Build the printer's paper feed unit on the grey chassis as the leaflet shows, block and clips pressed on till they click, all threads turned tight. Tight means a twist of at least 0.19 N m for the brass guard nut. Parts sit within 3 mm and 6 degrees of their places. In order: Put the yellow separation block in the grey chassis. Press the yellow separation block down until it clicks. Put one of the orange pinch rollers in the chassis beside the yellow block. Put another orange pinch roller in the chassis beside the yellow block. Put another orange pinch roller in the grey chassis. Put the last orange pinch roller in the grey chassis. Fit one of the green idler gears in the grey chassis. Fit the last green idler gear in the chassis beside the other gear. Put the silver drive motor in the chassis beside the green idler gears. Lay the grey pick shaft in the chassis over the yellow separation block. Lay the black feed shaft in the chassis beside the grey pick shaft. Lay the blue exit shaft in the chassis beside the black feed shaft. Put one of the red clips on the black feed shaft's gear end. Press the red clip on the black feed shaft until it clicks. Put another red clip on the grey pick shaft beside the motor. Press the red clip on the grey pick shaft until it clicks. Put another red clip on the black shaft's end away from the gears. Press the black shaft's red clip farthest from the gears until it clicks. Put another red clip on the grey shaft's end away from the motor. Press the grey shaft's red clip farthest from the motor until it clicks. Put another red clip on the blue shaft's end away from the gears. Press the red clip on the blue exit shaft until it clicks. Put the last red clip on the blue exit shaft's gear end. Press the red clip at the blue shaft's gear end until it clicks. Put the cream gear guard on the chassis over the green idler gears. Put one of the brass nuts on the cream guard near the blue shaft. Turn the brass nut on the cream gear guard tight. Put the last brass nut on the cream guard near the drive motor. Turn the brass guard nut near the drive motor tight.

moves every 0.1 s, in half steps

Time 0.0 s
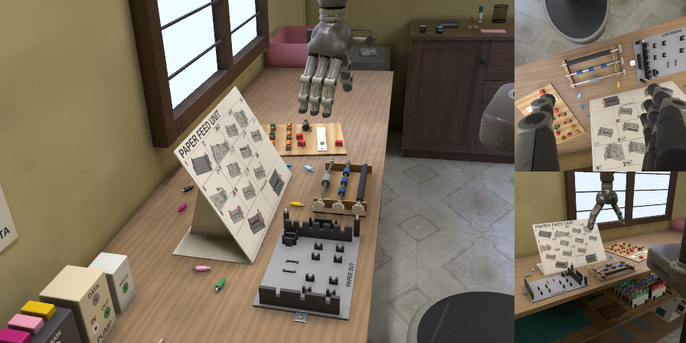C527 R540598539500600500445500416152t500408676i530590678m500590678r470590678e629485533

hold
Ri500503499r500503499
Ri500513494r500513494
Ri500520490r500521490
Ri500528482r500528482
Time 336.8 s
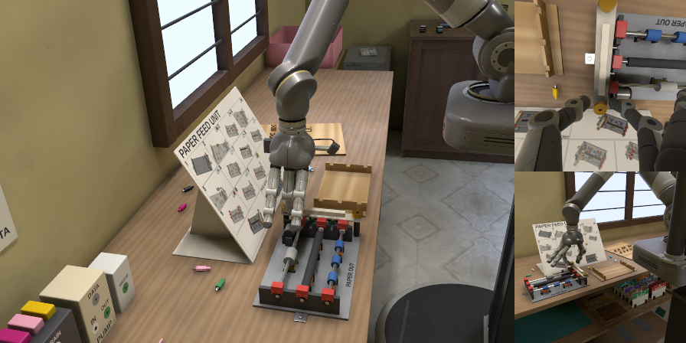C527 R513648501498600497474497403031t500471676i530625657m500525678r470624657e568511552

R435502531
R437504489
R473506448m500494499
R526498444t500499500m500498499
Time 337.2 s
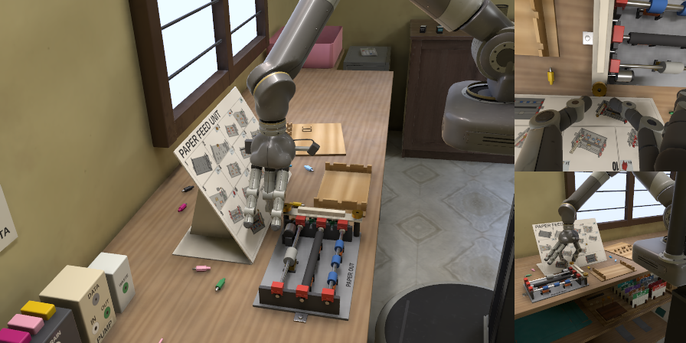C527 R503649500499600496474496403029t500473675i530625657m500526678r470624657e563517551

R564496471m500499500
R571498513t500503500
R537502545t500507499
R477504551
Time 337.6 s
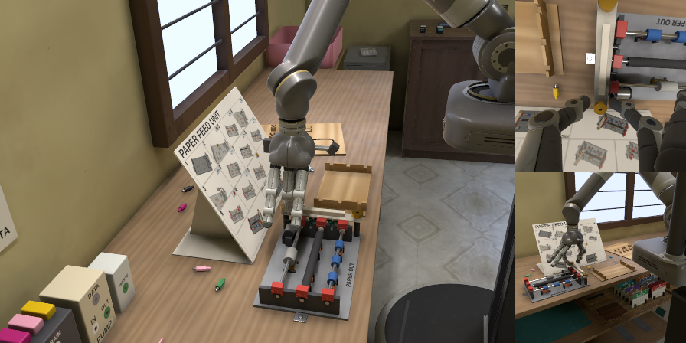C527 R513648502498600497475497403030t500471676i530625657m500525678r470624657e568511551

R435504531t500501500e474534522
R432504492
R464506453m500494499
R488498455m500499499
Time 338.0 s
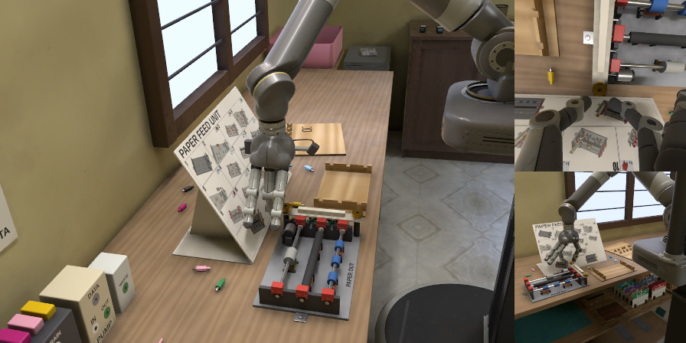C527 R502649500499600496474496403030t500472676i530625657m500525678r470624657e563517551

R499498482
hold
R500500502
R507500497
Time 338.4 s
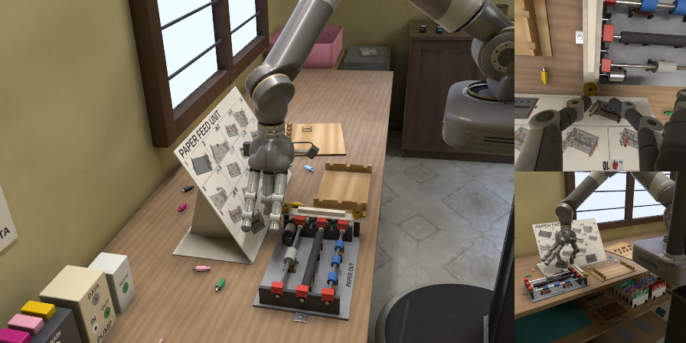C527 R502648498499600497474496403030t500472676i530625657m500525678r470624657e562518550

R539498489
R567496488
R575500513
R546506539498494498500t500505499
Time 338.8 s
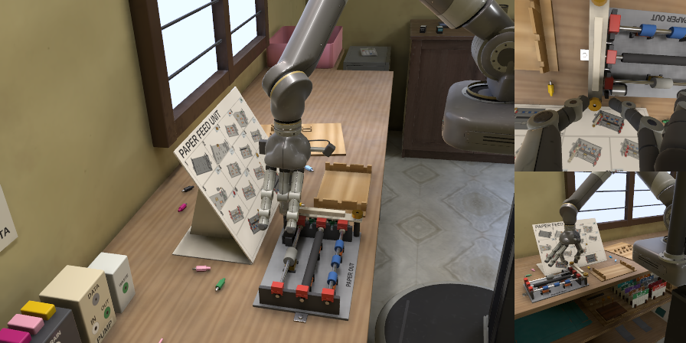C527 R511648498499600497475497403033t500469677i530625657m500525678r470624657e567512550

R494504532500460498500
R468504498500424498500
R473504483500408500500
R489504492500408500500
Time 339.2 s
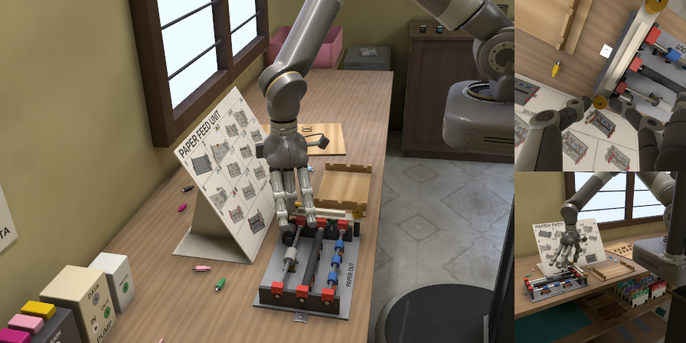C527 R509649501500600497515497401030t500472676i530625657m500525678r470624657e564516555

R500500502500440500500
hold
hold
hold
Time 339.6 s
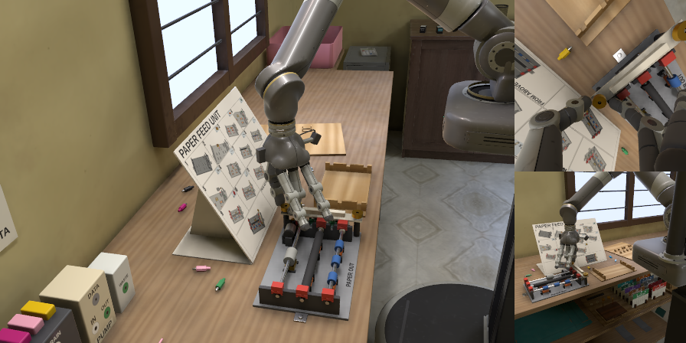C527 R509649500502600497548496413030t500472676i530625657m500525678r470624657e563518557

R500500502500500500500
hold
hold
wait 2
R500502500
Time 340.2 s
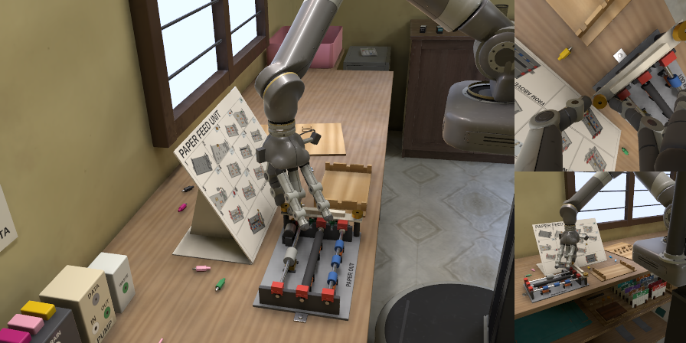C527 R509649501502600497549496413030t500472676i530625657m500525678r470624657e563518557

hold
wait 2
Rt500505500m500496500
hold
hold
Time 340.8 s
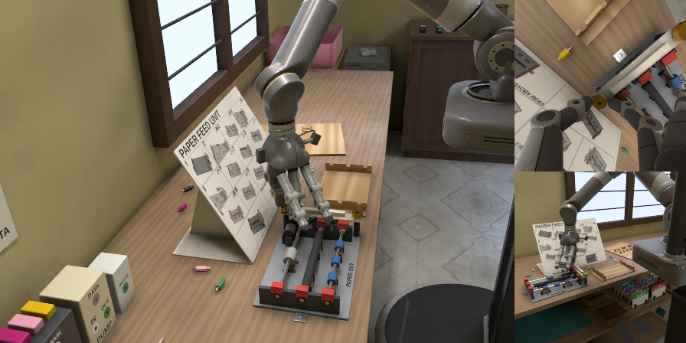C527 R509649500502600497548496413027t500474676i530625657m500524678r470624657e563518557

Rt500505500m500496500
Rt500499500m500496501
Rt500499500m500500501
Rt500510496i500497503m500486495r500498501
R502500500t500522491i500493506m500472486r500495504
Rt500530486i500493506m500461478r500492507
